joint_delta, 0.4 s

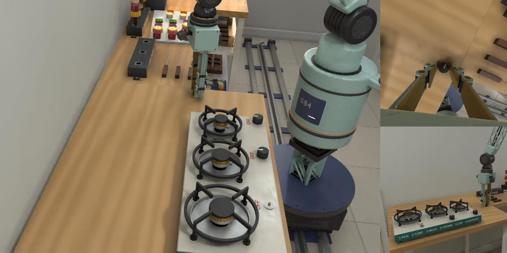R joints 18 29 126 0 25 9, 594 -184 34, 0 0 -100, -45 -89 0, 42. Torso joints 28. Base. Camera 1414 718 743, -54 -61 -59, -78 62 7

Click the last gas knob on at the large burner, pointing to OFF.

R500502501500498495480 B500500500
